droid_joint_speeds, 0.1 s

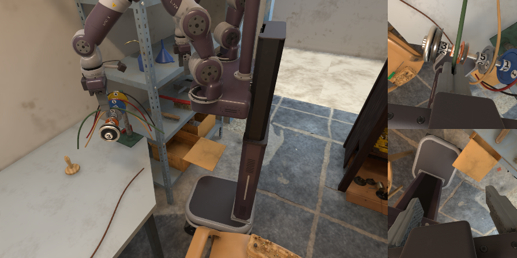R joints -36 -19 36 126 0 37 1, 237 -59 1139, 0 0 -100, 57 -82 0, 94. L joints 30 14 14 104 0 47 1, 377 376 1164, 0 0 -100, 52 -85 0, 5. Torso joints 843. Base. Camera -148 929 1599, 26 -74 -62, -95 -31 -3

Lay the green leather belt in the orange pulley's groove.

[0.00, 0.00, 0.00, 0.00, 0.00, 0.00, 0.00, 0.00, -0.18, 0.14, 0.17, 0.05, -0.10, -0.34, -0.04, 1.00, 0.000, 0.000, 0.000, 0.00]
